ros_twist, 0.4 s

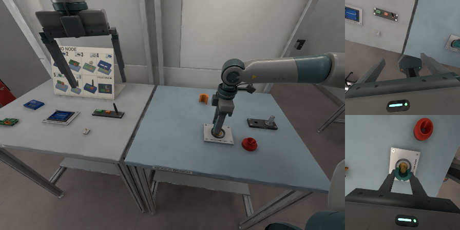R 514 -323 58, 0 0 -100, -92 38 0, 49. L 554 96 321, 0 0 -100, 0 -100 0, 128. Camera 137 -22 518, 72 -18 -67, -25 -97 0

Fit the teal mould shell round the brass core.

right_twist: {linear: {x: 0.001, y: -0.002, z: -0.023}, angular: {x: 0.00, y: 0.00, z: 0.00}}
right_gripper: {position: 0.036}
left_twist: {linear: {x: 0.000, y: 0.000, z: 0.000}, angular: {x: 0.00, y: 0.00, z: 0.00}}
left_gripper: {position: 0.128}
